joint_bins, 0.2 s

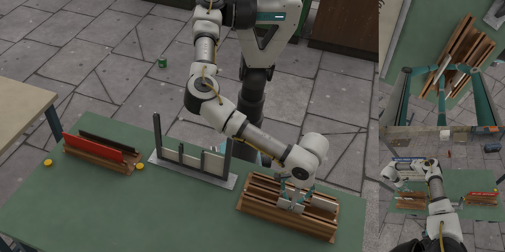R joints 82 9 -97 68 -95 79 81, 551 85 138, 0 0 -100, -93 36 0, 24, tips 0 -18 201, 16 9 200, -16 9 200. Torso joints 421. Base. Camera 1214 -247 1223, -68 -2 -73, -3 100 0

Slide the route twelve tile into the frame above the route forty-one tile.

128 128 128 128 128 128 128 20 128 136 127 128 128 128 128 128 128 128 128 128 128
